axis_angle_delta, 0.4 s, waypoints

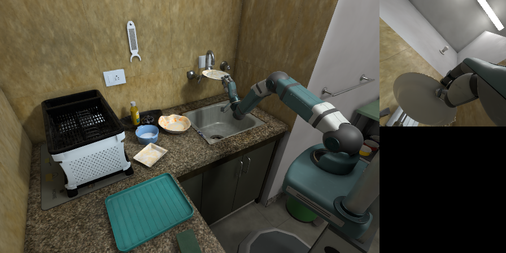R 767 -176 267, 95 -23 19, -19 2 98, 0, tips 16 47 121, 20 58 125, 2 57 126. Base. Camera -20 775 762, 62 -54 -57, -65 -76 1

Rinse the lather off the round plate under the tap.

position: -0.8 -0.1 -0.1; rotation: -0.50 -0.72 -0.48 1.9; thumb: 0.4 2.8 -1.6; index: 0.0 -2.7 -1.3; middle: 0.3 -1.4 -0.7
base: 0.0 0.0 0.0
